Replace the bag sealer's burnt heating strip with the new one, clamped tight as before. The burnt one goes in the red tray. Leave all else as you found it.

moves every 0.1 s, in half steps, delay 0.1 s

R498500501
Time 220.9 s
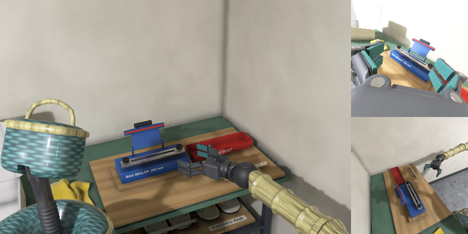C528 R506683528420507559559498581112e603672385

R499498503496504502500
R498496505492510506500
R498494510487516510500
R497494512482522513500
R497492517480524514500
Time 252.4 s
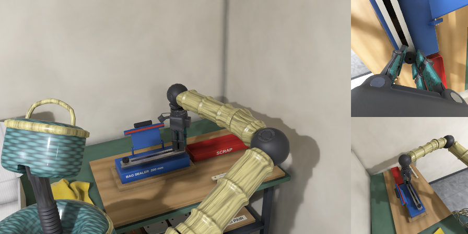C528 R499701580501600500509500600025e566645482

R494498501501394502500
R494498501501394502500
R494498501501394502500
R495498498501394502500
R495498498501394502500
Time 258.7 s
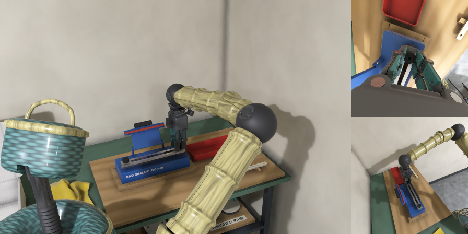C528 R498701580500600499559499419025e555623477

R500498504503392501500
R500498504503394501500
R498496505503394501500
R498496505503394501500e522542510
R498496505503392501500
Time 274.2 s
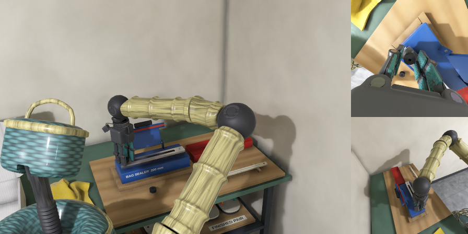C528 R444702558500600500576500565036e540623491

R497500499500610500500
R497498499500610500500
R500498500500610500500
R500500500500612500500
R497500499500612500500
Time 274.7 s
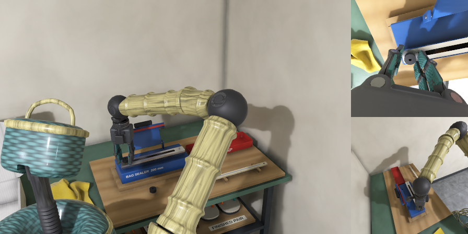C528 R444702558500600500594500467036e531609485

R497500499500614500500
R498498501500616500500
R498498501500616500500
R500500500500614500500
R499500498500600500500
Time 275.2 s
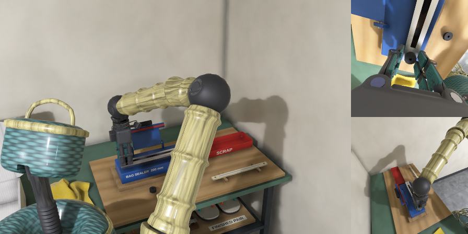C528 R443702558500600500515500401036e515594476

R499500498500556500500
R500500500500518500500
hold
hold
R497498499500498500481
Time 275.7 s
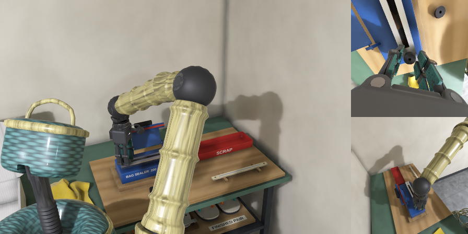C528 R444702558500600500478500402036e510591474

hold
hold
hold
R500500500500486500500
R500500500500442500500
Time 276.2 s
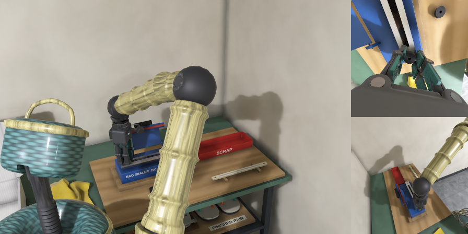C528 R443702558500600500480500402025e511591475

R500500500500402500500
R500500500500386500500
R501500502501386502500
R499498503501382502500
R500498504501384502500
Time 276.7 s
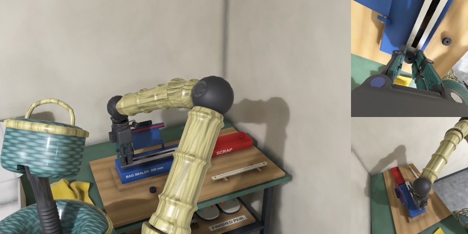C528 R443702558501600500566499425025e527605483

R500498504501384502500
R498498505501384502500
R498498505501384502500
R496498506501388502500
R495498504502388504500
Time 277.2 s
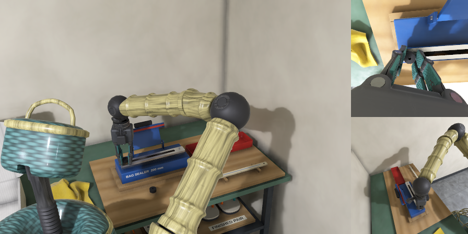C528 R444702558501600499597499522025e538620490

R495498504502388504500
R495498503502388504490
R493498503502388504500
R492498502501390502500
R494498501501394502500
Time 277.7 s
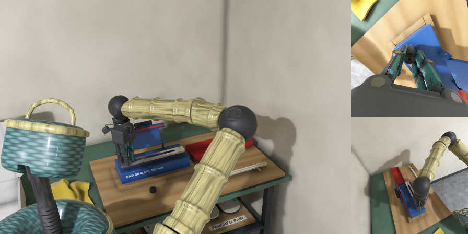C528 R444702558501600500530500595025e544633495

R493498499499394503500
R493498499499392503500
R493498499499394503500
R494498496499392503500
R494498496499394503500e509544516
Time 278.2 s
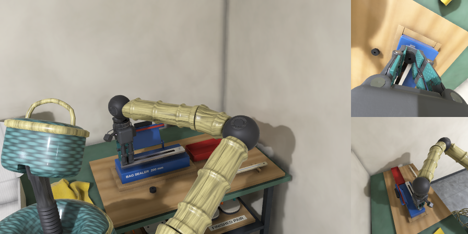C528 R444702559501600500437500577025e547644499

R496498495501394502500
R496498495501394502500
R497498495498394501500e507544515
R497498495498398501500
R500498496498434501500
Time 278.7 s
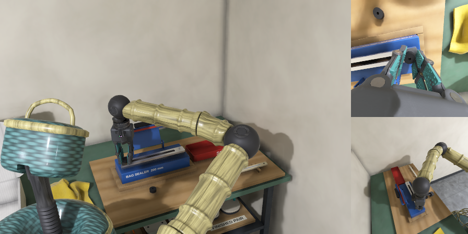C528 R443702559500600500400500490025e549655503

R500498496500474500500
hold
hold
R500500500500500500500
hold
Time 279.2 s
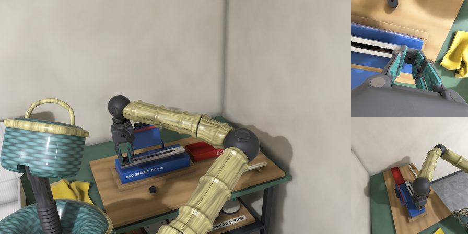C528 R443702559500600501405500470025e549656503

hold
hold
R500500500
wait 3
R500500500500500500511
hold
hold
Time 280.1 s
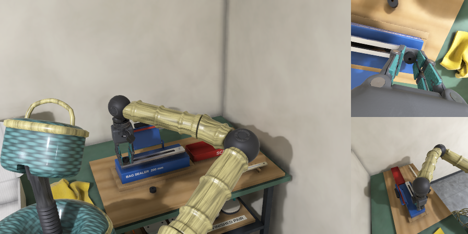C528 R443702559500600501405500470036e549656503

hold
R499500498500508500500
R499498498498544501500
R500498496498582501500
R501498497497600499500
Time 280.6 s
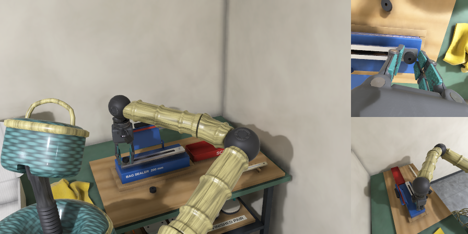C528 R443702558500600500400500502036e549652502

R499498498500606500500
R498500501500606500500e495468489
R498498501500604500500
R500498500498604501500
R499498498498604501500
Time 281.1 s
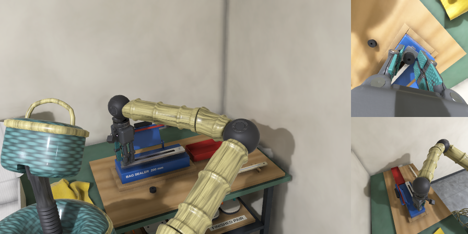C528 R443702558500600500447500585036e547642499

R499500498500604500500
R498500501500604500500e491462484
R498498501500606500500
R500498500500606500500
R499500498500608500500
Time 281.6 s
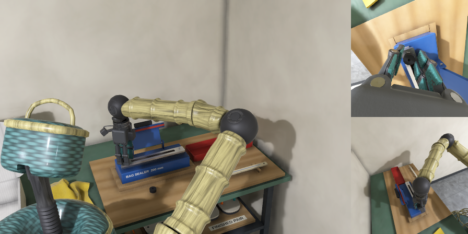C528 R443702558500600500542500591036e543631494

R500500500500610500500
R498498501498610501500e479456483
R498498501498610501500
R498500501500610500500
R499500498500610500500
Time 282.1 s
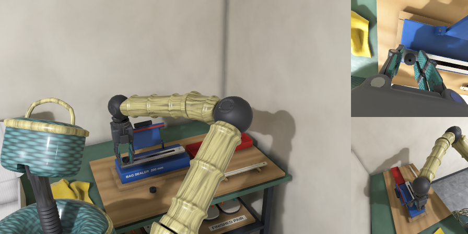C528 R443702559500600500600500509036e537618489

R499498498500608500500
R500498500499610498500
R498498501499614498500
R497498499500616500500
R499500498500614500500
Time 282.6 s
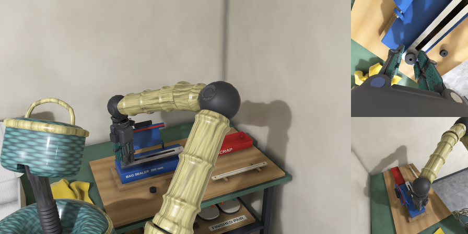C528 R443701558500600500557500418036e525602482

R500500500500614500500
R498500501500614500500
R498498501500586500500
R500498500500538500500
R500500500500508500500
